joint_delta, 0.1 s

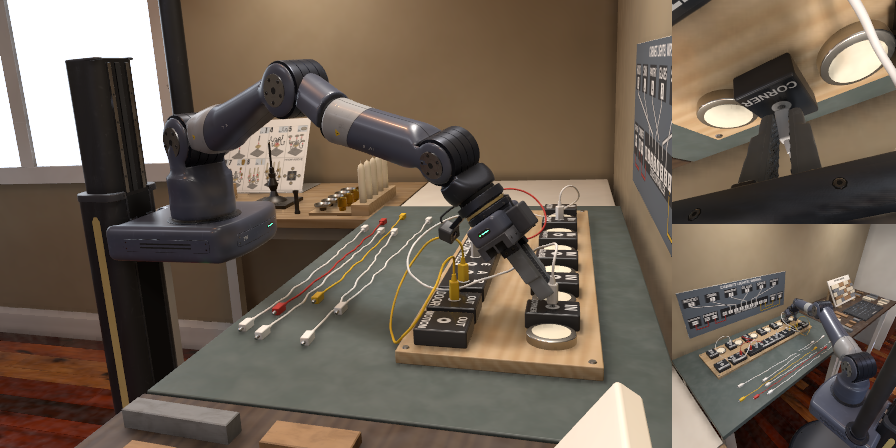R joints 27 80 23 14 42 -23, 790 -334 889, 58 -12 -80, 20 98 0, 12. Torso joints 525. Base. Camera 815 -1194 1187, -34 91 -22, 94 33 -7

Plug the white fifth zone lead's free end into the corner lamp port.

R500513493497501501488 B500500500
